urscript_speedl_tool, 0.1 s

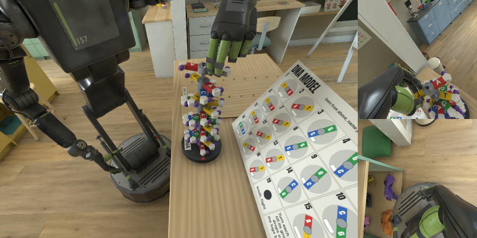R -377 762 460, 70 48 54, -4 77 -64, 96, tips 15 -12 123, 21 106 124, 4 106 125, -13 107 122, -28 104 102. L 70 188 339, -10 100 0, 32 4 95, 11, tips 14 -34 123, 24 -60 125, 6 -60 125, -10 -43 56, -22 -42 51. Base. Camera 1307, -6 71 70, 100 8 0

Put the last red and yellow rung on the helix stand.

speedl(in_tool([0.000, 0.000, 0.000, 0.00, 0.00, 0.00]), a=5) # right
rq_move(0) # right
set_thumb([0.000, 0.000, 0.000]) # right
set_index([0.000, 0.000, 0.000]) # right
set_middle([0.000, 0.000, 0.000]) # right
set_ring([0.000, 0.000, 0.000]) # right
set_little([0.000, 0.000, 0.000]) # right
speedl(in_tool([0.003, -0.010, 0.008, 0.00, 0.00, 0.00]), a=5) # left
rq_move(255) # left
set_thumb([0.000, 0.000, 0.000]) # left
set_index([0.000, 0.000, 0.000]) # left
set_middle([0.000, 0.000, 0.000]) # left
set_ring([0.000, 0.000, 0.000]) # left
set_little([0.000, 0.000, 0.000]) # left
set_base([0.000, 0.000, 0.00])
